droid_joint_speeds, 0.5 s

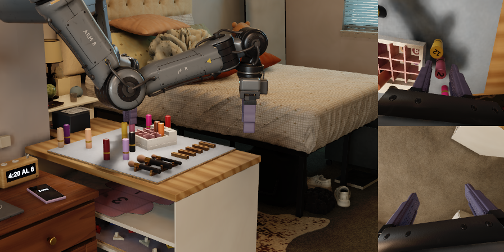R joints 24 -9 -33 83 18 -109 17, 500 7 1078, 0 0 -100, 0 100 0, 94. L joints 1 18 86 64 1 -81 -47, 75 730 886, 0 0 -100, -64 77 0, 37. Torso joints 731. Base. Camera 423 -1424 1460, -5 96 -27, 100 5 0

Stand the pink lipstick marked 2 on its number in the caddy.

[0.00, 0.00, 0.00, 0.00, 0.00, 0.00, 0.00, 0.00, 0.00, 0.01, 0.00, -0.07, -0.01, 0.05, -0.01, 0.86, 0.000, 0.000, 0.000, 0.000]
